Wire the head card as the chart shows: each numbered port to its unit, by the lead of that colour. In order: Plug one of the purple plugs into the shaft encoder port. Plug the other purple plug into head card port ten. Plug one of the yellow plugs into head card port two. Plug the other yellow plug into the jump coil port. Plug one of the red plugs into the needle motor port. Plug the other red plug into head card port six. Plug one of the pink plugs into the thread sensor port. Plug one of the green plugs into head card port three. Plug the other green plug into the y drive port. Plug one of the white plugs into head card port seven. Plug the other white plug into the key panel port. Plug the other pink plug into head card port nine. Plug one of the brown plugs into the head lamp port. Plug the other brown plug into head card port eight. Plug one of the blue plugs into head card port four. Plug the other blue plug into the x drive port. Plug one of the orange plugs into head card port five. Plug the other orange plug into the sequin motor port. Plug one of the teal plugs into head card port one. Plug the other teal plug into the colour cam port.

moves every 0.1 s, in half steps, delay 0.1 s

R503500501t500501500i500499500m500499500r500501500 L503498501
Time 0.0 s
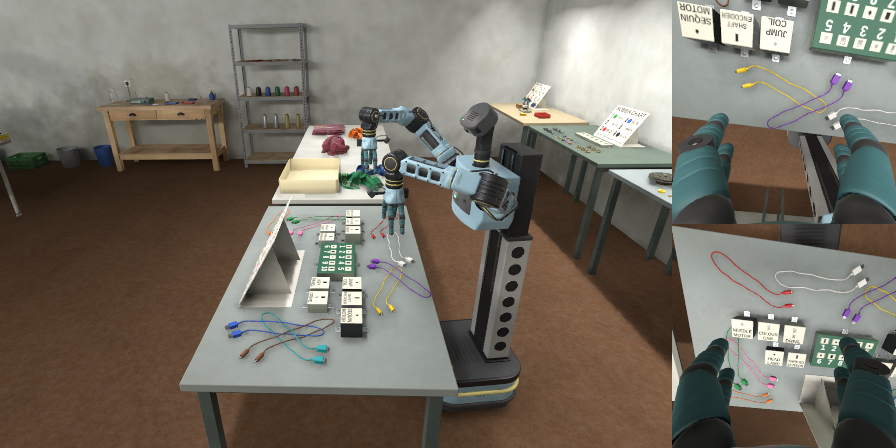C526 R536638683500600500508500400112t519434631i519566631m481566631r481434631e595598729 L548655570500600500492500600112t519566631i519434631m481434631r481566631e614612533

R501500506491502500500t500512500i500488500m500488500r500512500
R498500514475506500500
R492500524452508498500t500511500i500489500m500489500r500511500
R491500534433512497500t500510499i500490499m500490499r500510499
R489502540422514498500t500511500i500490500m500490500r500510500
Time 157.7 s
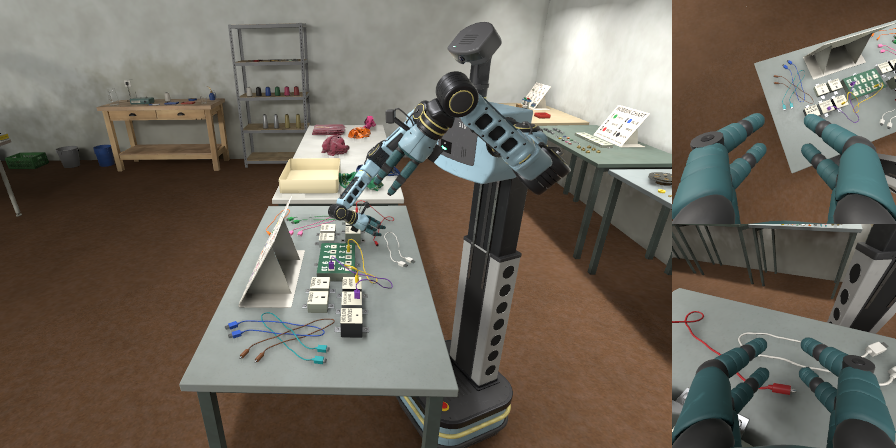C526 R546704660584550522525501403034t519475632i519525631m481525631r481475631e549625675 L529577459449583522540500592040t519528631i519472631m481472631r481528631e615576469

R502498504500586500500
R502498504500586500500
R502498504501586502500
R502498504501586502500
R502500504500584500500
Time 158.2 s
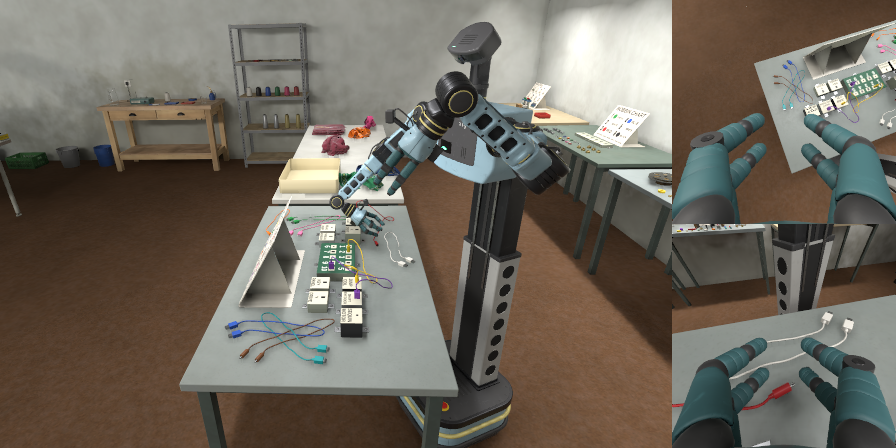C526 R546704659581550471466501406034t519475632i519525631m481525631r481475631e555624683 L529577459449583522540500592040t519528631i519472631m481472631r481528631e615576469

R504500503498586501500
R504500503498586501500
R505498502498586501500
R504498500498586501500
R506498499500584500500
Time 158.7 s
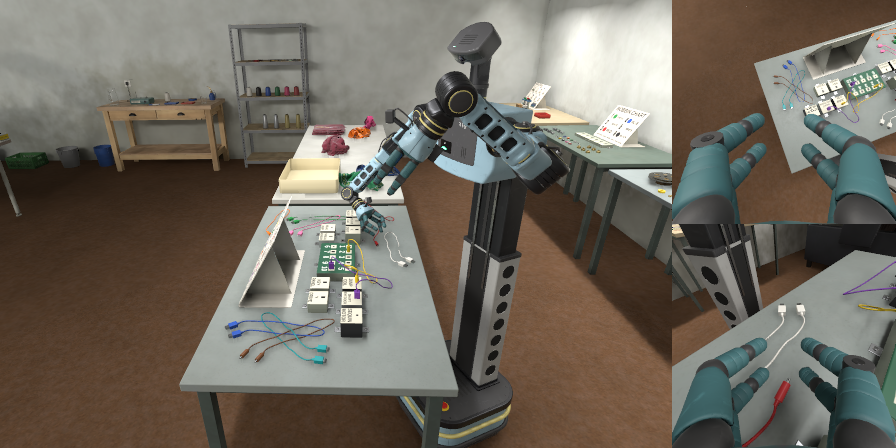C526 R545704658550551430418501442034t519475632i519525631m481525631r481475631e567619695 L529577459449583522540500592040t519528631i519472631m481472631r481528631e615576469

R505498497500574500500
R505498497500560500500
R505500497498538501500
R504500498498520501500
hold
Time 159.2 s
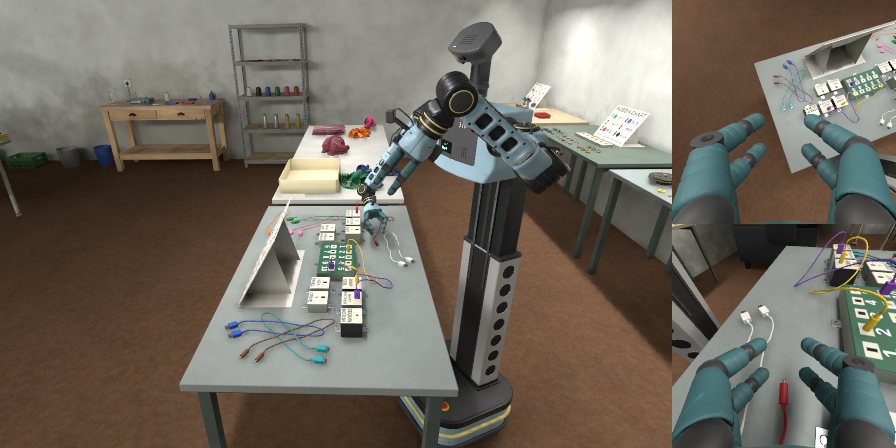C526 R545704658515551415402500482034t519475632i519525631m481525631r481475631e579613703 L529577459449583522540500592040t519528631i519472631m481472631r481528631e615576469

hold
hold
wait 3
R504500500
hold
hold
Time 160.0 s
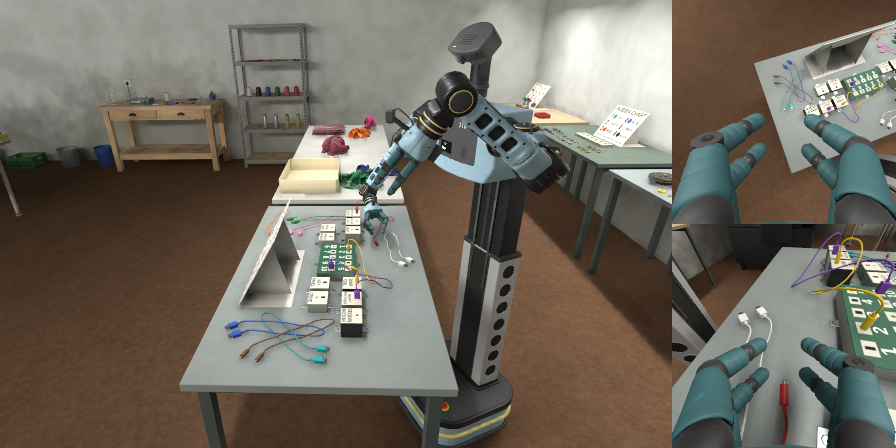C526 R545704658514550415401500484034t519475632i519525631m481525631r481475631e580613703 L529577459449583522540500592040t519528631i519472631m481472631r481528631e615576469

R504498498
hold
hold
hold
R502522504t500506499i500495500m500495500r500504500
R502544504
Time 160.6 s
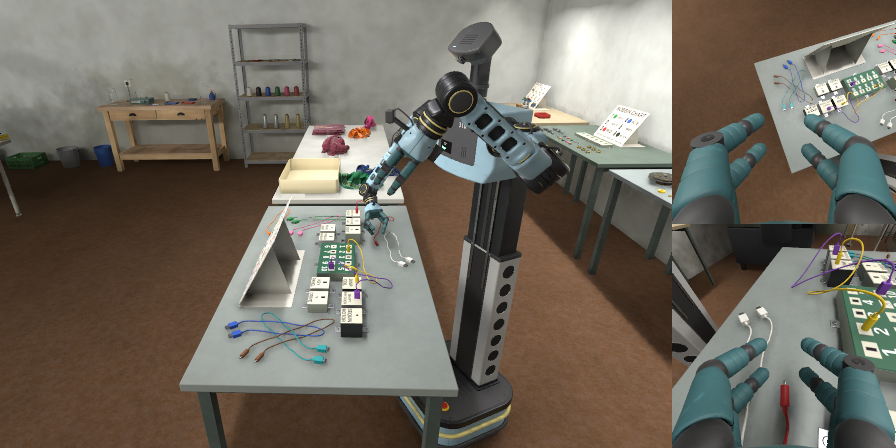C526 R545704657514550415401500484034t519475632i519525631m481525631r481475631e580613704 L529577459449583522540500592040t519528631i519472631m481472631r481528631e615576469

R501562502t500506500i500495500r500504500
R502566499t500504500i500495500m500496500r500504500
R502556499t500502499i500496499m500497499
R502544499t500509497i500485495m500485495r500514496
R502530499t500503499i500496499m500496499r500504499
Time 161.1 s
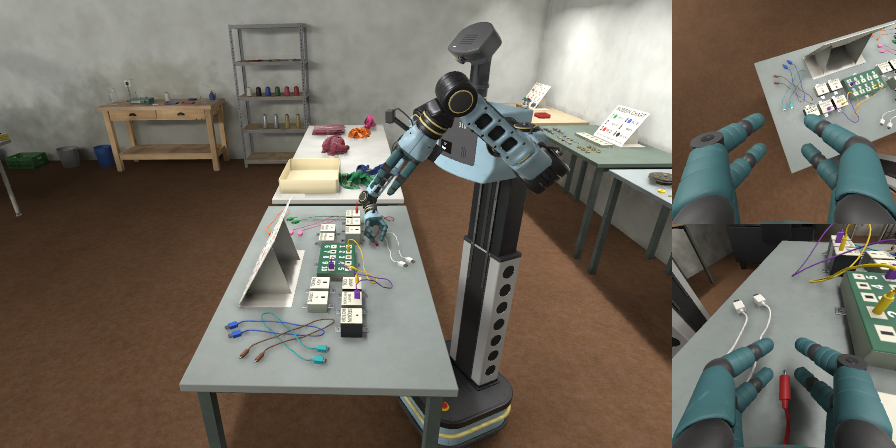C526 R545715658514550414401500484020t519482631i519519631m481519631r481480631e579624695 L529577459449583522540500592040t519528631i519472631m481472631r481528631e615576469

R503520501t500508498i500489496m500489496r500511496
R503510501t500496502i500506503m500506503r500495502
R503504501500500500500t500501502i500500502
Rt500501502i500501503
Ri500498501
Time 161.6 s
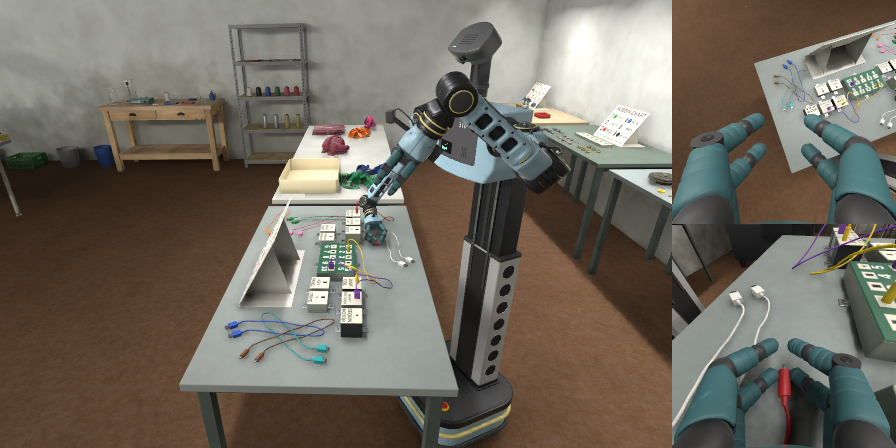C526 R545719658514550415401500484011t519486630i519513630m481515630r481485630e577627691 L529577459449583522540500592040t519528631i519472631m481472631r481528631e615576469

Rt500505500i500496500m500501500
Rt500505500i500495500
Rt500505500
Rt500505500i500496500
Rt500502499i500497499m500496499r500504499
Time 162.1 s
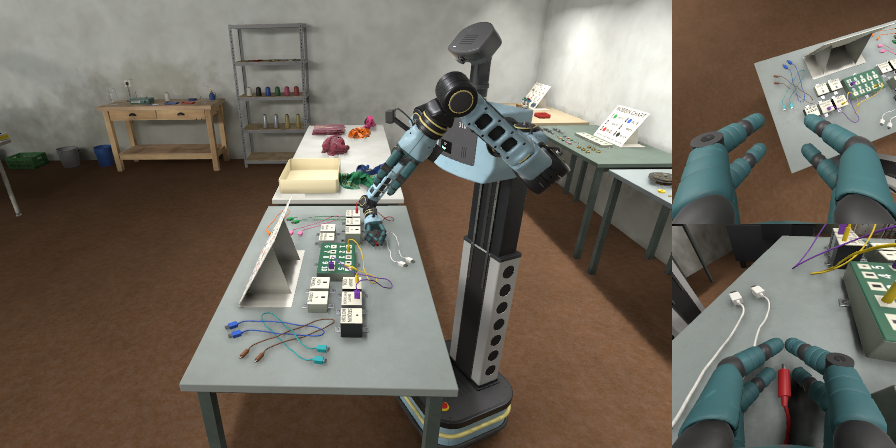C526 R545719658514550414401500484000t519493631i519508631m481517631r481482631e577627691 L529577459449583522540500592040t519528631i519472631m481472631r481528631e615576469

Rt500511494i500483491m500481493r500519493
Rt500515491i500477487m500476489r500524489
Rt500511494i500483491m500484493r500516493
Rt500506497i500489494m500488496r500512496
Rt500499499i500498498m500494499r500507499
R503496501t500494501i500504500m500497501r500503501
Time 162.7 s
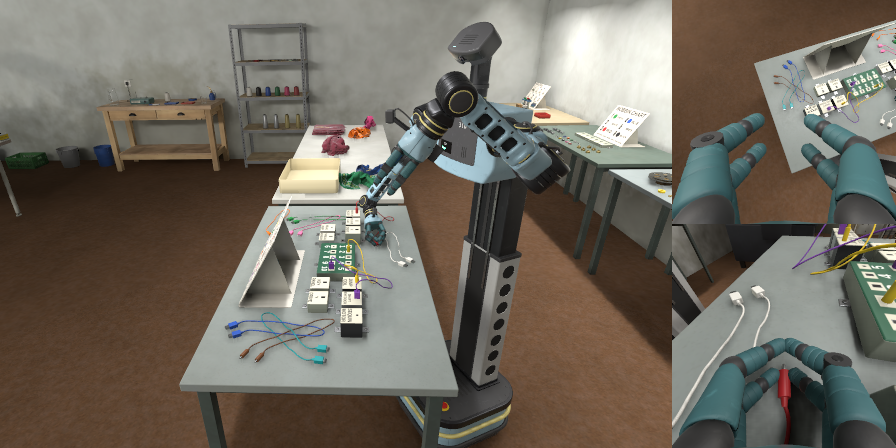C526 R545719658514550414401500484000t519495630i519506630m481512630r481487630e577627691 L529577459449583522540500592040t519528631i519472631m481472631r481528631e615576469

R503490501t500494501i500505501m500497501
R510476506500506500500r500504500
R520464512500516500500m500495500r500505500
R549466529500536500500i500501500m500494499r500506499
R575476544498556501500t500501500m500494498r500507499e624462534
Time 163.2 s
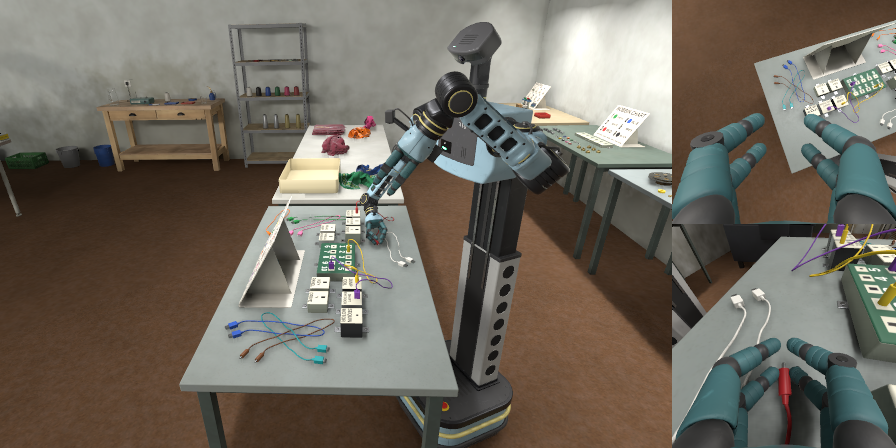C526 R546716658511550414401500487006t519489631i519511631m481513632r481487632e580624695 L528577459449583522540500592040t519528631i519472631m481472631r481528631e615576469

R596488558498570501500t500501500i500499500m500493497r500507498e661478506
R597496560498576501500r500507497e674492474
R566500527501566502500m500492497r500508497e649500456
R522500482501552502500i500499500m500492497e609506454
R477498440m500491496r500509496e560510464
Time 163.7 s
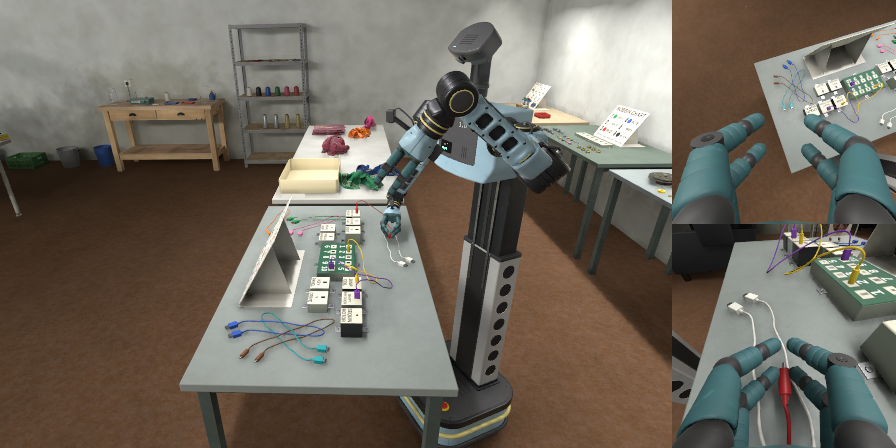C526 R561713667475550417404500530004t519490631i519510631m481513632r481488632e608619697 L529577460449583522540500592040t519528631i519472631m481472631r481528631e615576469

R451498415500516500500e522514477
R437500405m500490496r500510496e494518485
R437506406r500510496e480524488
R450518427m500489495
R468530451r500511495
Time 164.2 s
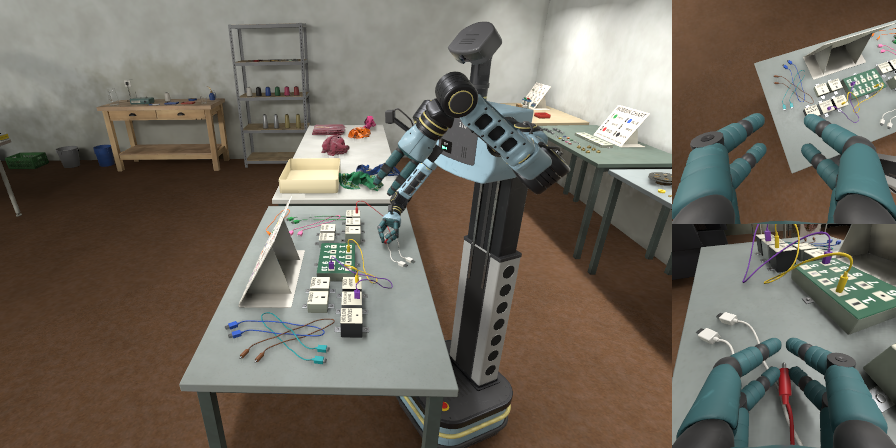C526 R552713652463550422409500542004t519490631i519510631m481513632r481488632e614622692 L528577459449583522540500592040t519528631i519472631m481472631r481528631e615576469

R485532476m500488495
R494524489m500488495r500512495
Rm500487495
hold
R503502501m500486494r500513494
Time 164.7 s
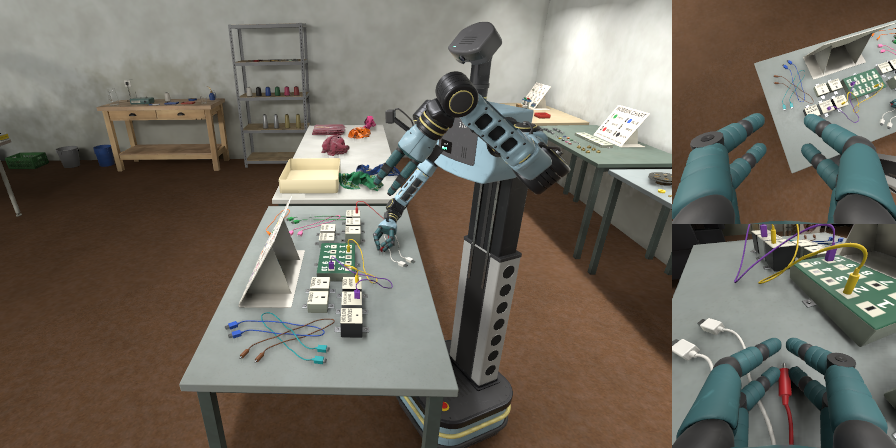C526 R548718645463550422409500542004t519490631i519510631m481512632r481488632e610627688 L529577459449583522540500592040t519528631i519472631m481472631r481528631e615576469

hold
Rm500485494r500514494
hold
Rm500484493r500514494
hold
Rt500488500i500513500m500497495r500501496
Rt500485500i500515500m500502495r500496496
Rm500504496r500494496
Rm500506498r500493498
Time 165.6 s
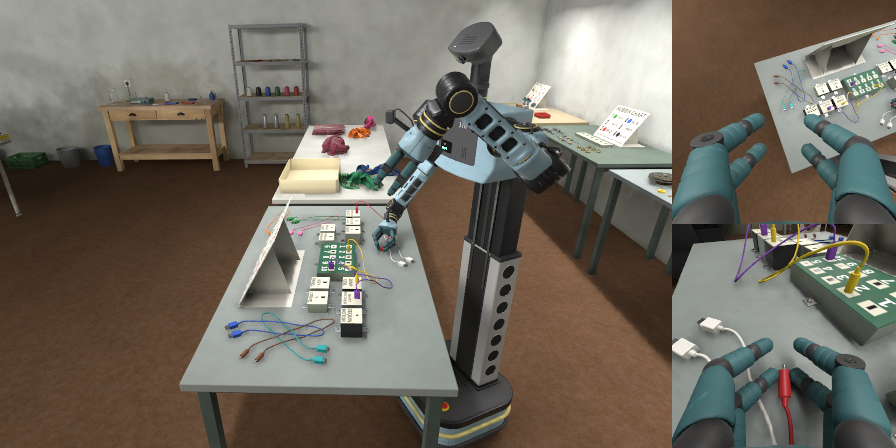C526 R548719645463550422409500542025t519479631i519520631m481514629r481486629e610627688 L529577459449583522540500592040t519528631i519472631m481472631r481528631e615576469

Rm500508501r500492501
Rm500509503r500492503
Rm500507503
hold
hold
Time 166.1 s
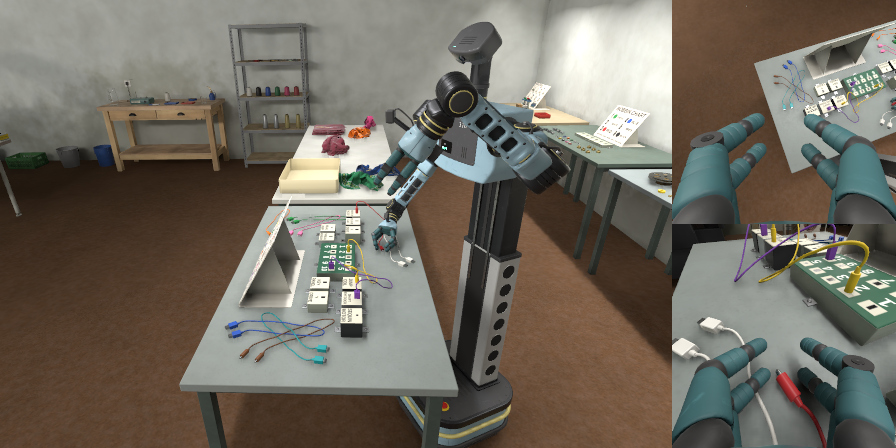C526 R548719645463550422409500542034t519475631i519525631m481523630r481476630e610627688 L529577459449583522540500592040t519528631i519472631m481472631r481528631e615576469

hold
hold
R499500503
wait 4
R503484501
R503466501500498500500
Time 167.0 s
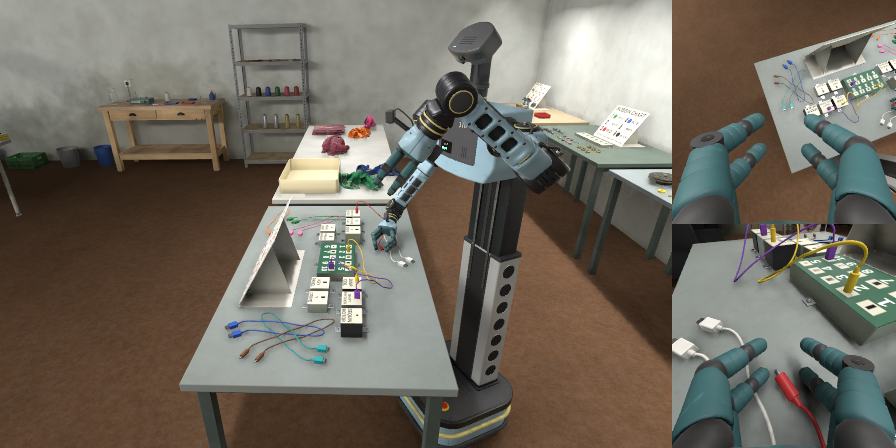C526 R548719645463550422409500542034t519475631i519525631m481525631r481475631e610627688 L529577459449583522540500592040t519528631i519472631m481472631r481528631e615576469

R503438501
R501422502
R503436501
R503462501
R502486499
